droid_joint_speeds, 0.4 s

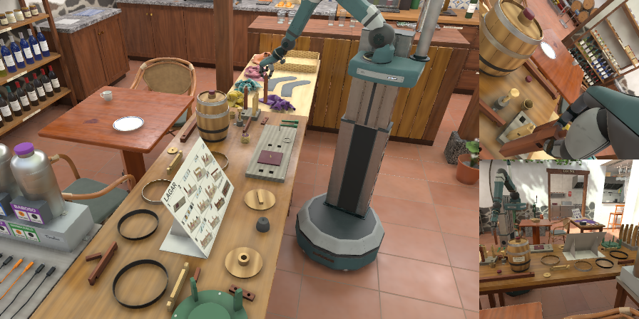R joints 88 46 110 -14 -16, 82 -564 292, -16 -4 -99, 25 -97 0, 6, tips 15 32 124, 16 61 125, 6 45 62. Torso joints 936. Base. Camera 1780 314 1049, -70 -43 -57, -53 85 0

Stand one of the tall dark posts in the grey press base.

[-0.01, 0.00, 0.01, -0.01, 0.01, 1.00, 0.000, 0.000, 0.000, 0.000, 0.000, 0.000, 0.000, 0.000, 0.000, 0.000, 0.173, 0.015, 0.447]
